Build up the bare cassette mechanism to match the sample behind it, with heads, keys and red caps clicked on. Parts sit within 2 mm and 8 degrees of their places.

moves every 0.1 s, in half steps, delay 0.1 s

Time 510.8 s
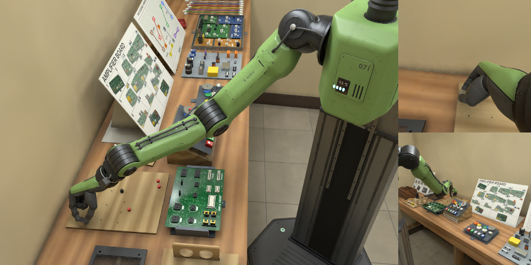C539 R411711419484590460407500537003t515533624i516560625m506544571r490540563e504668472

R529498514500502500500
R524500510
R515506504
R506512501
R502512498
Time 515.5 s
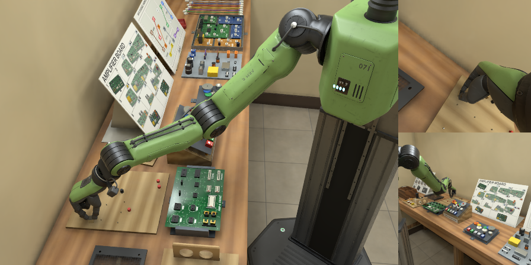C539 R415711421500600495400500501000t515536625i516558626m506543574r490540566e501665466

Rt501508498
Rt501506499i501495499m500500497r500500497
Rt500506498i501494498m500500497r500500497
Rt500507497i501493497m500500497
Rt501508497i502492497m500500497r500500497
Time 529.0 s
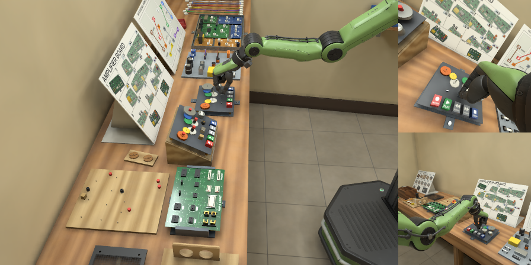C539 R516706564499600495404500527000t515541623i517553624m507545563r490542556e614661563

R500504500
R501506498
hold
hold
R501510498
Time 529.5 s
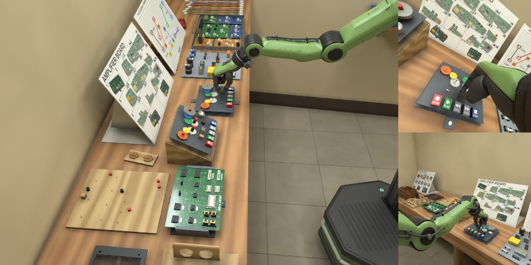C539 R516706564498600495404500527000t515541623i517553624m507545563r490542556e614661563

R501512498
hold
hold
R501508498
R500504500
R500500500
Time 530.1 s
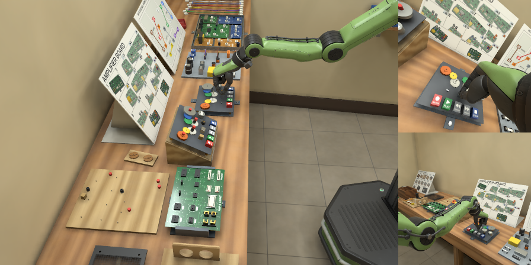C539 R516706564498600495404500527000t515541623i517553624m507545563r490542556e614661563

R500496500
R500492500
R500490500
hold
hold
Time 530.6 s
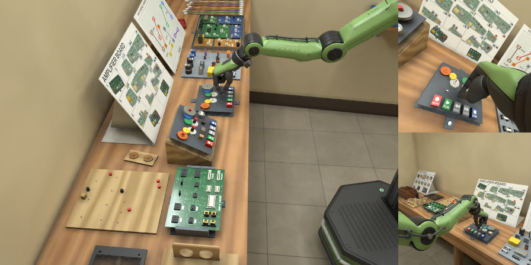C539 R516705564499600495404500527000t515541623i517553624m507545563r490542556e614661563

hold
R498500499
R498502496
R498504496
hold
R500504500
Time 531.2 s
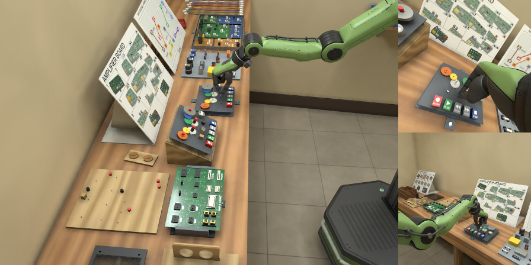C539 R516706564499600495404500527000t515541623i517553624m507545563r490542556e614661563

R500504500
R500506500
R500506500
hold
hold
R503508500
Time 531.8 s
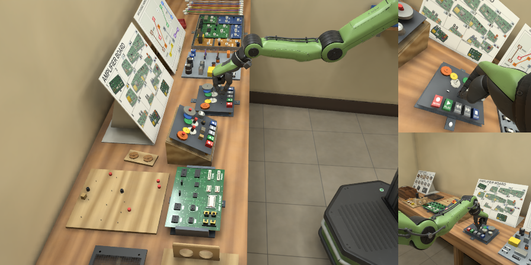C539 R516706564499600495404500527000t515541623i517553624m507545563r490542556e614661563

R503510500
R503510500
hold
hold
R503514500
R503518500
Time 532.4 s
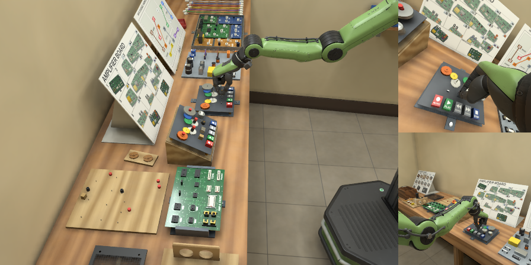C539 R516707564498600495404499527000t515541623i517553624m507545563r490542556e614661563

R504520501
R506524500
hold
R504524501500500497500
R504522501
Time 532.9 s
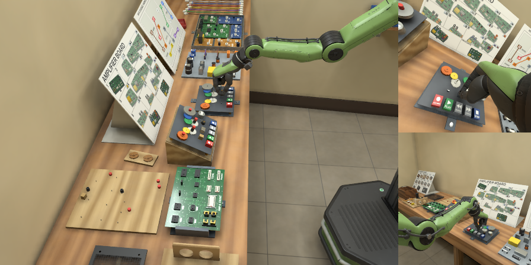C539 R516707564497600495404499527000t515541623i517553624m507545563r490542556e614661563

hold
hold
R506526502
R507530501
R507534501
R507538501
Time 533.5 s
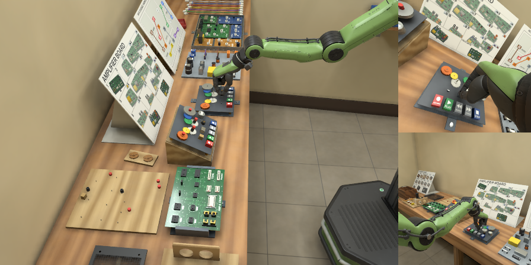C539 R516707564496600495404498527000t515541623i517553624m507545563r490542556e614662563

hold
hold
R506524500
R504516498t501507497r500501499
R503508500t501504498i501496498m500500502r500500502
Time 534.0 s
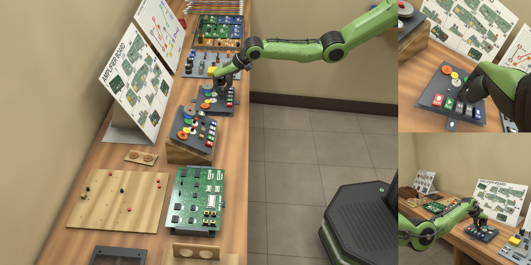C539 R516708564497600495404498527000t515541623i517553624m507545563r490542556e615662563

R503502500t500497500i499502500m500500504r500499505
R503498500t500493501i499507501m500497508r500496507
Rt500492501i499508501m500499509r500498507
R500496500t500494501i499508501r500499506
R499494502i499503501r500501503
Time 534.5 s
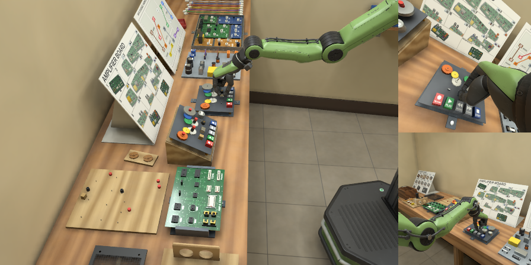C539 R516708564499600495404500527003t515534624i516561625m507543573r490540565e615662563

R497490500
R500484500t500497500i500502500m500500501
R503472503500502500500
R508462507500504500500
R510444513500506500500
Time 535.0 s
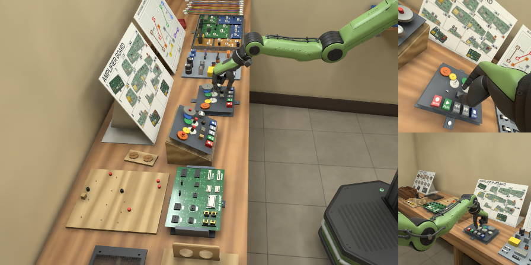C539 R517703564498600495404500528008t515531624i515563625m507544574r490540566e615662563

R514430517500508500500
R519418524500510500500
R527416533501514498500
R535420546501516498500
R542430552504518498500
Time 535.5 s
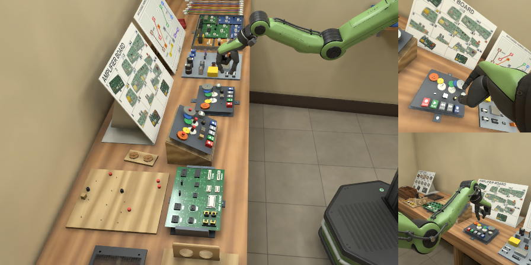C539 R522684571498600496407500536009t515530624i516564625m507544574r490540566e615661568

R552448563504520498500
R556466569505524497500
R555486571504526495500
R551498567503528497500
R541504554501524498500
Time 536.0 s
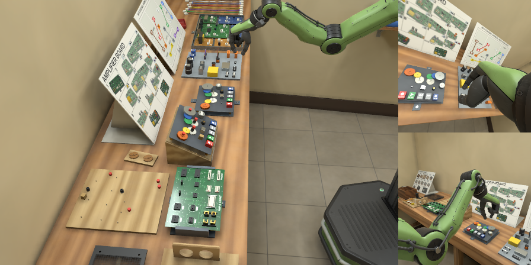C539 R536675589499600500418499557009t515530624i516564625m507544574r490540566e621663582

R531504540501518498500
R519502521501510498500
hold
R502500501
hold
B501500501
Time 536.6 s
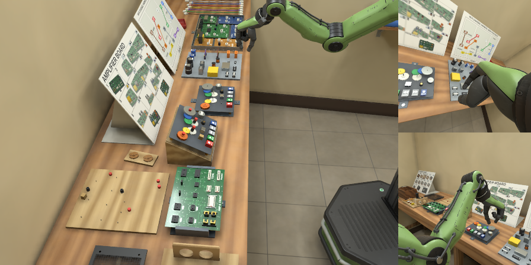C539 R540675594499600500423499564009t515530624i516564625m507544574r490540566e624664586

B505500505
B513500512
B523500522
R493504496 B532501533
R493504496 B541502543
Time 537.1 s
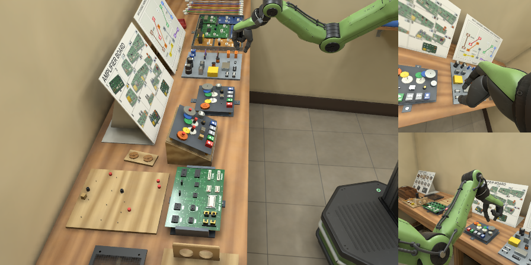C539 R534675590499600500421499562009t515530624i516564625m507544574r490540566e618664583

B549502549
B557503553
R499500499 B563504559
B567504565
B570505566
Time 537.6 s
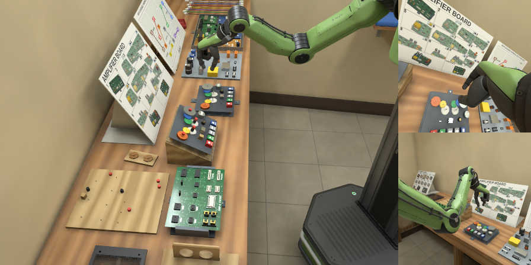C539 R494675549499600500411499545009t515530624i516564625m507544574r490540566e573664555

R500500497 B573505568
R501500497500500500500 B574505568
B573505567
B571505566
B568505562
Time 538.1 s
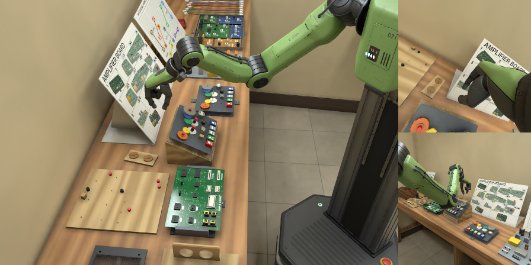C539 R455676487500600500402500522009t515530624i516564625m507544574r490540566e530664513

B563504556
B557504551
B550503545
B542502538
R503496503 B534502529
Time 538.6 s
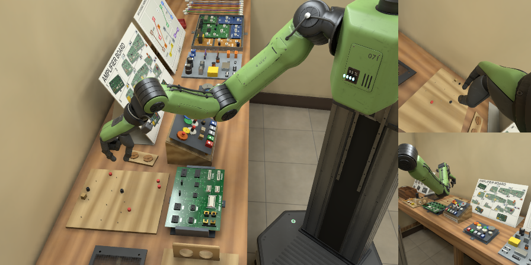C539 R437676437500600500400500504009t515530624i516564625m507544574r490540566e509663481

B525501522
B515501512
R503498504
hold
hold
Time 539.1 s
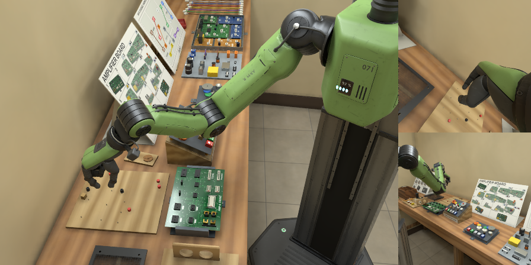C539 R432676417500600500400500497009t515530624i516564625m507544574r490540566e501663466

hold
hold
hold
hold
hold
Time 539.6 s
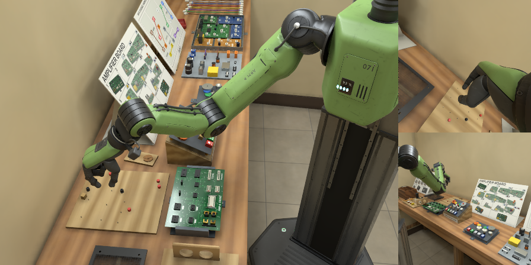C539 R433675418499600500400499497009t515530624i516564625m507544574r490540566e501664466

hold
hold
R486498514500508500500
R470496531500516500500
R450496548500522500500
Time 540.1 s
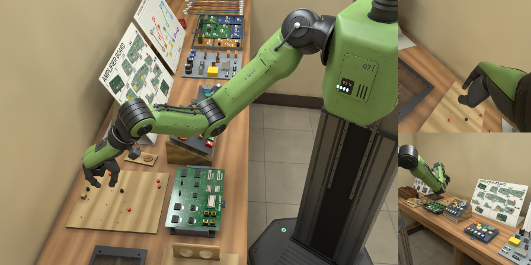C539 R432675418500600500400500499009t515530624i516564625m507544574r490540566e501663466

R438502560500528500500
R429514569500530500500
R427530571500528500500
R435552566500522500500
R446566556500516502500
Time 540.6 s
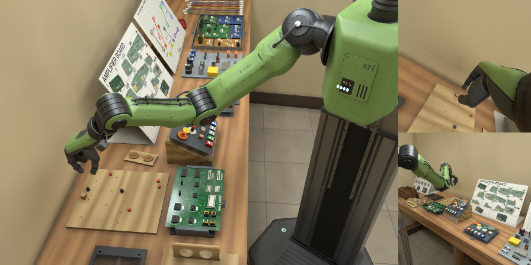C539 R416678433500600500402500522009t515530624i516564625m507544574r490540566e495656471

R462570542
R474564528
R484550516
R492536511
R499520504
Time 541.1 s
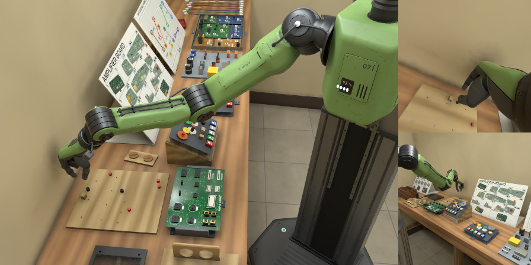C539 R406695443500600500404500529009t515530624i516564625m507544574r490540566e494656474

R500508502
hold
hold
R500498500504494497500t500499500i499501500
R500496500508488497500
